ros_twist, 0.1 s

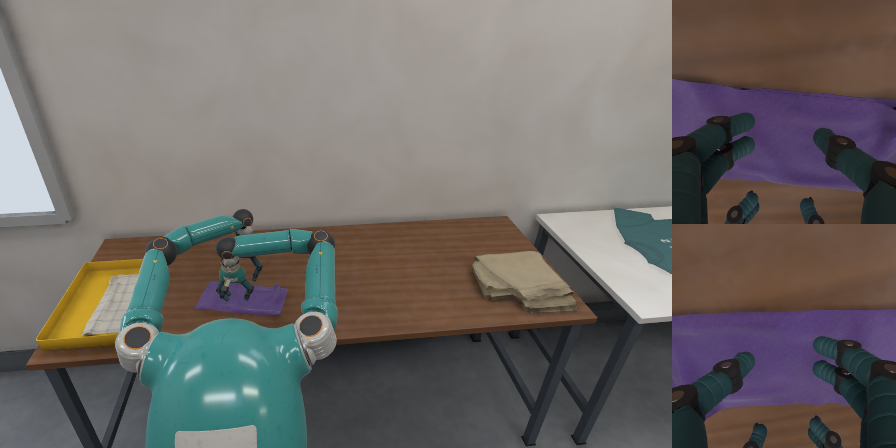R 457 30 859, 16 0 -99, 19 98 4, 50, tips 0 -34 146, 12 33 147, -12 33 147. L 564 9 860, -14 6 -99, -19 -98 -3, 50, tips 0 34 145, 12 -33 146, -12 -33 147. Base. Camera -756 -212 1877, 85 -8 -52, -9 -100 0

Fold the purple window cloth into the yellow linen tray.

right_twist: {linear: {x: 0.007, y: -0.001, z: -0.118}, angular: {x: 0.00, y: 0.00, z: 0.00}}
right_gripper: {position: 0.050}
right_thumb: {thumb_x: 0.000, thumb_y: 0.000, thumb_z: 0.000}
right_index: {index_x: 0.000, index_y: 0.000, index_z: 0.000}
right_middle: {middle_x: 0.000, middle_y: 0.000, middle_z: 0.000}
left_twist: {linear: {x: -0.005, y: 0.000, z: -0.106}, angular: {x: 0.00, y: 0.00, z: 0.00}}
left_gripper: {position: 0.050}
left_thumb: {thumb_x: 0.000, thumb_y: 0.000, thumb_z: 0.000}
left_index: {index_x: 0.000, index_y: 0.000, index_z: 0.000}
left_middle: {middle_x: 0.000, middle_y: 0.000, middle_z: 0.000}
cmd_vel: {linear: {x: 0.000, y: 0.000}, angular: {z: 0.00}}
